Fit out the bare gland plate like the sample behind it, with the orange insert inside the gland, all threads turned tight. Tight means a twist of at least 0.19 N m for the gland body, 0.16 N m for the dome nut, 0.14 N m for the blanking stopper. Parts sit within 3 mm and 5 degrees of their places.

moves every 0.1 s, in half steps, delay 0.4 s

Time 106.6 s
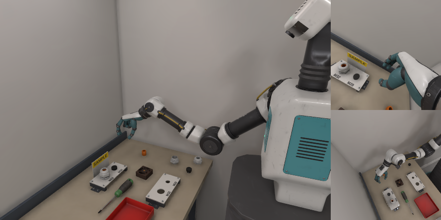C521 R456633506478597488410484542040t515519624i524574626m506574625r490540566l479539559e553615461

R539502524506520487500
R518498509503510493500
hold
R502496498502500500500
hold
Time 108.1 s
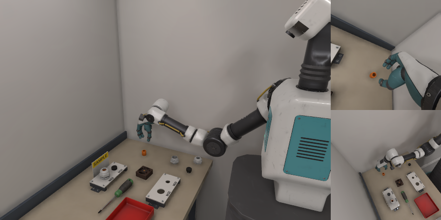C521 R473647521500600500429500570040t515519624i524574626m506574625r490540566l479539559e555617461

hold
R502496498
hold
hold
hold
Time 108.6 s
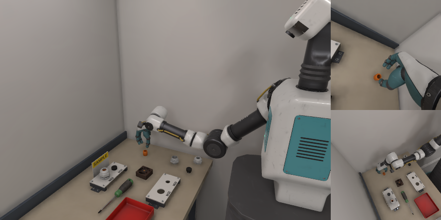C521 R472654521500600500430500571040t515519624i524574626m506574625r490540566l479539559e555618460

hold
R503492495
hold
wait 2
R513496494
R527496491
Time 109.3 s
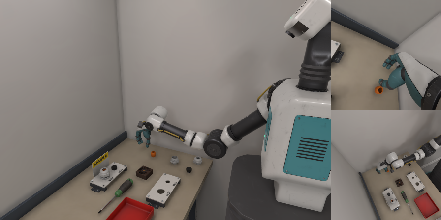C521 R472653521500600500430500571040t515519624i524574626m506574625r490540566l479539559e555618460

R547496488
R556496484
R552496485
R538496487
R519496493
hold
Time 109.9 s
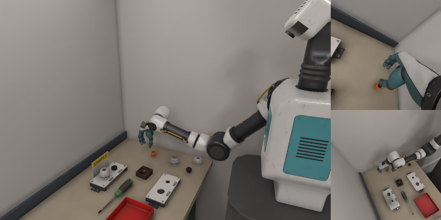C521 R478653519500600500430500571040t515519624i524574626m506574625r490540566l479539559e563623459

hold
hold
R502496498
hold
hold
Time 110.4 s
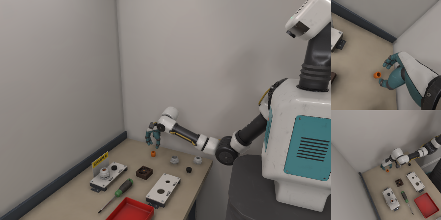C521 R485653518500600500430500571040t515519624i524574626m506574625r490540566l479539559e568626459

hold
R502510498
R500524498
R500538498
R500544500t500506500i500493500m500494500
R502536498t500512500i500487500m500488500
R502524498t500512500i500488500m500488500
